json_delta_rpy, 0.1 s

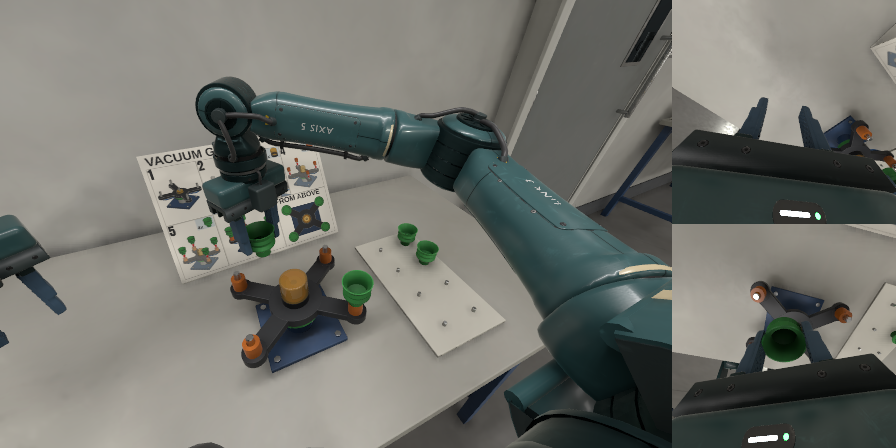R 474 -62 204, -1 0 -100, 45 -89 0, 48. L 440 233 203, 0 0 -100, 50 -87 0, 44. Base. Camera 108 -36 493, 73 -33 -60, -42 -91 0

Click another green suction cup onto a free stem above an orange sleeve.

{"right": {"position": {"x": 4.2, "y": 15.4, "z": 0.7}, "rotation": {"roll": 0.0, "pitch": 0.0, "yaw": 3.1}, "grip": 0.34}}
